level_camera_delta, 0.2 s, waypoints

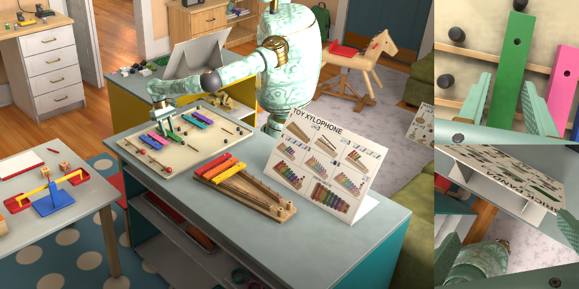R 64 744 2485, -41 91 5, 10 -1 99, 110. L -222 1098 1777, 24 94 -25, -73 0 -69, 36. Base. Camera 1127, 0 55 84, 100 0 0

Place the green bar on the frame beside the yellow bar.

R500499500500500500500 L500501501500500500464 B500500500
